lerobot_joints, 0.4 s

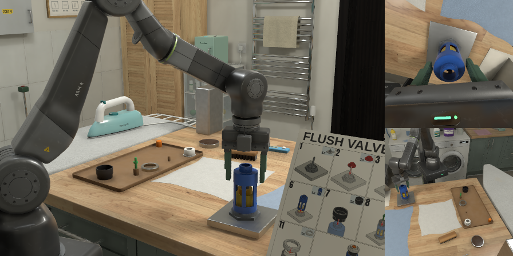R joints 42 38 80 0 62 130, 399 -398 984, 0 0 -100, 12 -99 0, 72. Torso joints 472. Base. Camera -639 -662 1395, 90 35 -26, 36 -93 -1
{"j1.pos": 42.4, "j2.pos": 37.8, "j3.pos": 80.4, "j4.pos": 0.0, "j5.pos": 61.8, "j6.pos": 130.4, "grip.pos": 65, "t1.pos": 472.2, "forward.pos": 0.0, "left.pos": 0.0, "turn_left.pos": 0.0}

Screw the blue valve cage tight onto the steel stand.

{"j1.pos": 42.4, "j2.pos": 38.0, "j3.pos": 80.0, "j4.pos": 0.0, "j5.pos": 62.1, "j6.pos": 77.9, "grip.pos": 65, "t1.pos": 472.2, "forward.pos": -0.2, "left.pos": -0.1, "turn_left.pos": 0.0}
